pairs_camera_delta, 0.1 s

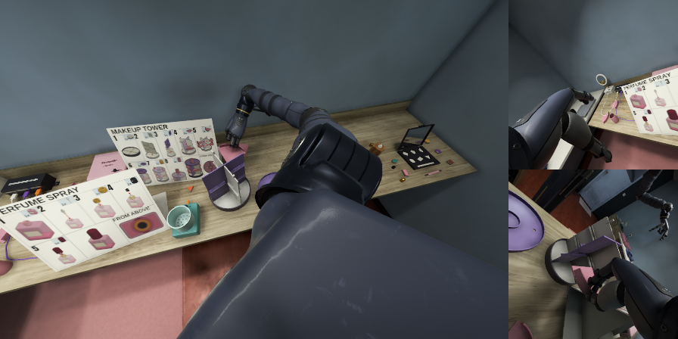R -92 -114 772, -36 55 75, -18 75 -64, 0, tips 15 38 124, 24 52 125, 7 52 124, -10 43 56, -22 42 51. L -581 264 197, -34 30 89, 73 68 5, 96, tips 15 12 123, 24 -105 124, 6 -106 125, -10 -40 66, -21 -39 60. Base. Head -59 56. Camera 753, 0 -56 -83

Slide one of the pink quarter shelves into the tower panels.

R: position x=-2 y=+28 z=+7 rotation rx=-0.1 ry=-0.2 rz=-0.3 thumb thumb_x=+2 thumb_y=+17 thumb_z=-6 index index_x=-3 index_y=-9 index_z=-4 middle middle_x=-1 middle_y=-8 middle_z=-5 ring ring_x=+0 ring_y=+0 ring_z=+0 little little_x=+0 little_y=+0 little_z=+0 | L: position x=+0 y=+0 z=+0 thumb thumb_x=+0 thumb_y=+0 thumb_z=+0 index index_x=+0 index_y=+0 index_z=+0 middle middle_x=+0 middle_y=+0 middle_z=+0 ring ring_x=-1 ring_y=+0 ring_z=+0 little little_x=+1 little_y=+0 little_z=+0 | base forward=+0 left=+0 turn_left=+0.0 | head pan=+0.1 tilt=+0.0
